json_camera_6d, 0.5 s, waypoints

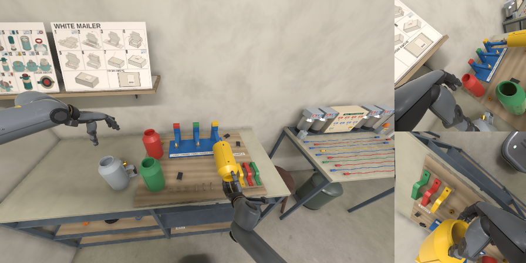R 175 239 692, -8 -68 73, -3 74 68, 59, tips 17 9 124, 27 83 125, 6 87 125, -16 80 121. L -390 11 575, 0 75 66, -35 62 -70, 87, tips 17 5 124, 28 -99 125, 6 -99 125, -17 -99 121. Base. Head -5 41. Camera 794, 0 -75 -66
{"right": {"position": [0.175, 0.239, 0.692], "rotation": [0.996, -0.036, 0.078, -0.026, 0.736, 0.676], "gripper": 0.059, "thumb": [0.017, 0.009, 0.124], "index": [0.027, 0.083, 0.125], "middle": [0.006, 0.087, 0.125], "ring": [-0.016, 0.080, 0.121]}, "left": {"position": [-0.390, 0.011, 0.575], "rotation": [0.938, 0.228, -0.261, -0.346, 0.623, -0.702], "gripper": 0.087, "thumb": [0.017, 0.005, 0.124], "index": [0.028, -0.099, 0.125], "middle": [0.006, -0.099, 0.125], "ring": [-0.017, -0.099, 0.121]}, "base": [0.000, 0.000, 0.000], "head": [-0.086, 0.721]}

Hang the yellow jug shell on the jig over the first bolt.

{"right": {"position": [0.173, 0.228, 0.703], "rotation": [0.996, -0.036, 0.079, -0.027, 0.731, 0.681], "gripper": 0.045, "thumb": [0.024, 0.066, 0.102], "index": [0.024, 0.047, 0.116], "middle": [0.006, 0.065, 0.121], "ring": [-0.016, 0.072, 0.120]}, "left": {"position": [-0.391, 0.011, 0.575], "rotation": [0.938, 0.228, -0.261, -0.347, 0.623, -0.701], "gripper": 0.088, "thumb": [0.017, 0.006, 0.123], "index": [0.028, -0.099, 0.124], "middle": [0.006, -0.098, 0.125], "ring": [-0.017, -0.099, 0.121]}, "base": [0.000, 0.000, 0.000], "head": [-0.085, 0.721]}
